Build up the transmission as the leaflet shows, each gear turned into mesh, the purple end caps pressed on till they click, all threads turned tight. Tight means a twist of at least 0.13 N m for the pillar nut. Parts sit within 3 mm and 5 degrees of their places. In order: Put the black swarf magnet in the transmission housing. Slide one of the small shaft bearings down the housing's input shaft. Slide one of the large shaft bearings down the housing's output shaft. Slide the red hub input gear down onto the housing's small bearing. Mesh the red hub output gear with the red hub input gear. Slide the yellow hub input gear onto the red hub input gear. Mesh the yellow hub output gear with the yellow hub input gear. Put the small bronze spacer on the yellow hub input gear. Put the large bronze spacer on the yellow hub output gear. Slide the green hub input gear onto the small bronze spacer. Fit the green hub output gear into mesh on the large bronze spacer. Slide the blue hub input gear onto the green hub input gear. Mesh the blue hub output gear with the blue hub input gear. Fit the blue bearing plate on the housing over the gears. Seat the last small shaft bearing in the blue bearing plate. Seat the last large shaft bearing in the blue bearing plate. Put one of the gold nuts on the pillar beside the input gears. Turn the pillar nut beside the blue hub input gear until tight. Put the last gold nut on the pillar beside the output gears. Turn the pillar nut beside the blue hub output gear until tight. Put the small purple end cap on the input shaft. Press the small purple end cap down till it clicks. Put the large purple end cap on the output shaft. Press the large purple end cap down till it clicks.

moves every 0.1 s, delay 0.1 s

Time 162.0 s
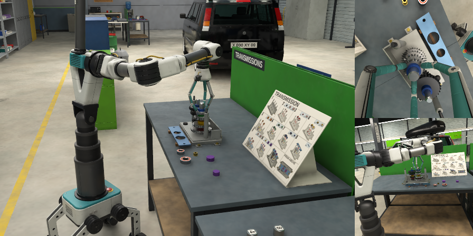C518 R532627671499600500435500576043t500471699i524514699m476514699e470567608

R496478500500498499500t500499501
R492467499500493499500t500494500i506504500m495503500
R485461498500487500500t500488500i510506500m490505500
R475466495500477500500t500484500i513508500m486508500
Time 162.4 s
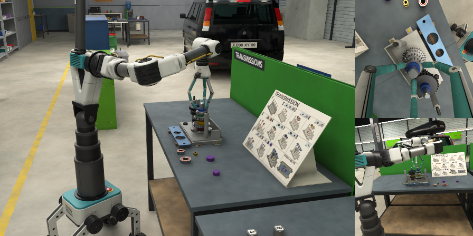C518 R531622671500600500433500574050t500468700i527516700m473516700e470567608

R463477493500467500500t500484500i514508500m485508500
R455491490500459500500t500489500i511506500m489506500
R450505490500454500500
R452520490500455501500
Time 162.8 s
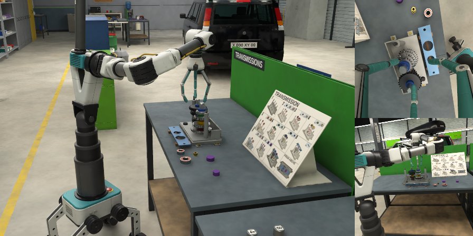C518 R521614669501600500413500549089t500449700i544525700m456525700e464565605

R456534492500459501500
R462546492500464501500
R467554494500469500500
R474558495500476500500
